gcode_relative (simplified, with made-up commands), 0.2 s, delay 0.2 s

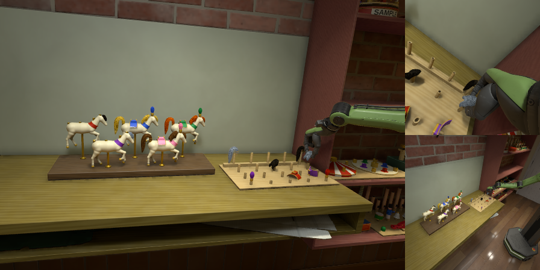R 541 -549 78, 3 -7 -100, 53 -84 8, 12, tips 15 27 124, 16 64 125, 6 44 69, -10 40 61. Base. Camera 627 664 412, 29 -92 -25, -95 -31 7

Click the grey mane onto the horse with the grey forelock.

G91 G1 X-12.2 Y29.3 Z31.8 A1.8 B-2.6 C-6.1 S0.3
M100 (middle) 0.0 0.0 -1.5
M100 (ring) 0.0 0.2 -1.5
